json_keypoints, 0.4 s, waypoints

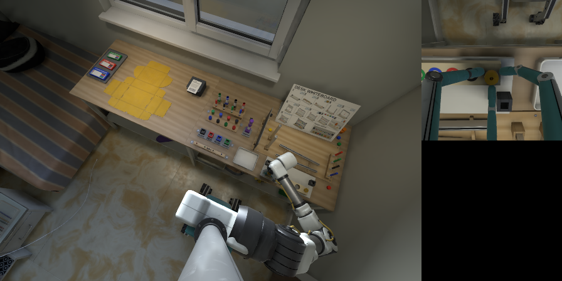R 403 -225 51, 0 0 -100, 51 86 0, 32, tips 0 -22 200, 19 11 200, -19 12 200. Base. Camera 25 15 1254, 33 16 -93, 42 -91 0
{"arm": {"points": [403.2, -225.8, 171.3, 389.6, -247.7, 51.3, 416.2, -203.2, 51.3], "thumb": [0.0, -22.0, 199.5], "index": [19.4, 11.1, 199.7], "middle": [-19.4, 11.6, 199.9]}, "base": [0.0, 0.0, 0.000]}

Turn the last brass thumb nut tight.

{"arm": {"points": [402.8, -226.6, 171.2, 415.9, -248.3, 51.1, 390.0, -203.4, 51.4], "thumb": [0.0, -21.9, 199.5], "index": [19.5, 10.9, 199.6], "middle": [-19.3, 11.6, 199.9]}, "base": [0.2, -0.1, 0.000]}
